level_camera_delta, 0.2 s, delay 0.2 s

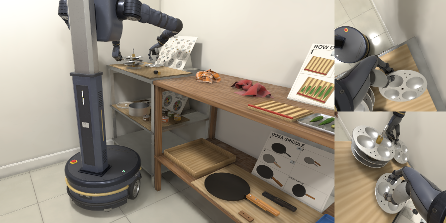R -107 236 2034, 1 100 1, -90 0 43, 32, tips 15 23 124, 24 71 126, 6 71 125, -10 40 66, -21 39 60. L -398 246 2110, 46 61 65, 54 -77 34, 0, tips 14 -41 124, 23 -52 125, 7 -53 125, -10 -41 57, -22 -41 51. Base. Camera 1168, 1 33 95, 100 -2 0

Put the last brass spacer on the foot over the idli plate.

R550501380499438501501t500500500i500500500l500500500 L512431482502484492500t507462478i495519490m498518489r499499499l500499499 B500500500
